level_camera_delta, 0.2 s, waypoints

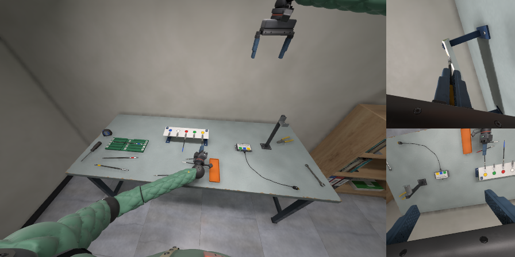R 326 139 638, 0 100 0, -100 0 4, 110. L 65 762 631, 17 5 98, -54 84 5, 5. Camera 881, 0 67 74, 100 0 0

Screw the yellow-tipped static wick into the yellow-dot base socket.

R500500500500500500500 L499502500507500558495
